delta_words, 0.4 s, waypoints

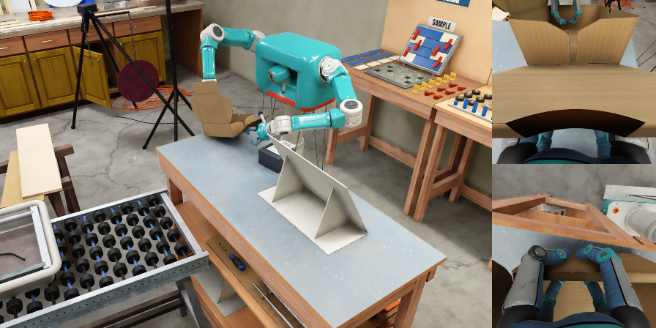R -164 1037 1969, 4 100 -5, 100 -4 -1, 14, tips 0 -14 120, 13 0 121, 0 13 116, -13 0 118. L 38 985 1785, -56 57 60, 25 -57 78, 46, tips 0 30 123, 29 0 123, 0 -30 123, -30 0 123. Base. Camera 1067, 0 54 84, 100 0 0

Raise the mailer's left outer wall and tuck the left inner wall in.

R right 2 down 10 away 2 tipaway 11 tipleft 9 close 14t500513492i473500479m500485493r523500486 L left 15 down 4 away 14 tipaway 0 open 1t500501500i501500500m500501500r500500500 B500500500
